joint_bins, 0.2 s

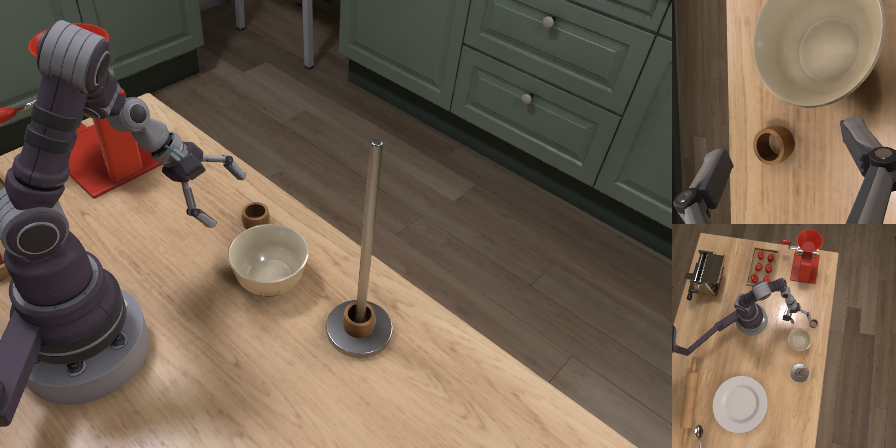R joints -33 26 53 134 54 8 -84, 179 189 120, 56 9 -82, -45 -80 -40, 74. Camera 325 -503 747, 2 72 -70, 100 0 3

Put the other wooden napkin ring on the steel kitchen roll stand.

100 153 115 122 149 104 96 205
